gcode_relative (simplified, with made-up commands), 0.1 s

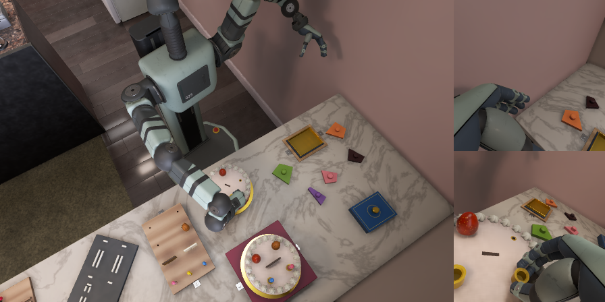R 537 -155 99, -38 9 -92, 15 99 4, 14, tips 12 26 104, 21 53 105, 6 52 105, -8 36 46. L 336 449 264, 59 -48 -65, -52 -84 15, 81, tips 13 10 103, 18 -89 104, 3 -89 105, -11 -90 102. Base. Camera 799 -333 1133, -37 25 -90, 64 77 -5

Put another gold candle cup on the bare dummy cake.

T1 G91 G1 X0.0 Y0.0 Z0.0 A0.0 B0.0 C0.0 S17.0
T1 M100 (thumb) -0.2 -2.1 0.3
T1 M100 (index) 0.2 1.8 0.3
T1 M100 (middle) 0.0 2.3 0.3
